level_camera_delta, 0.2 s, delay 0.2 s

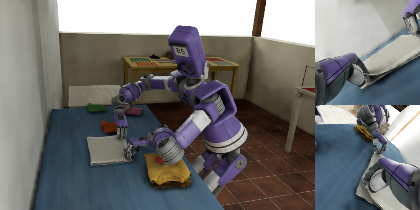R -175 740 1541, -4 100 -1, 29 1 -96, 0, tips 17 41 123, 23 56 125, 4 56 125, -13 50 122. L -118 745 1323, -45 88 -13, 85 47 26, 0, tips 11 -46 122, 18 -54 126, 3 -55 125, -13 -49 122. Base. Camera 1560, 1 32 95, 100 -5 0

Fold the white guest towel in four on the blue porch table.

R501501501500500499500t502526487i497483493m500490495r500500500 L506506501500501497500t508477488i502518492m501508496r500501500 B500500500
